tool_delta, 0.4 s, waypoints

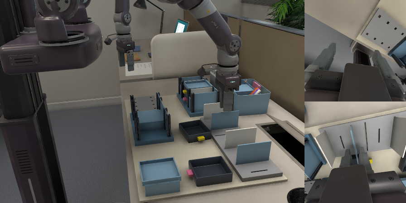R 240 417 923, 0 100 0, 15 0 -99, 22. L -144 358 1315, -1 100 -1, 48 -1 -88, 94. Base. Camera 534, -2 39 92, 100 5 0

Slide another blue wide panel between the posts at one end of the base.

R500499531 L500500500 B500500500
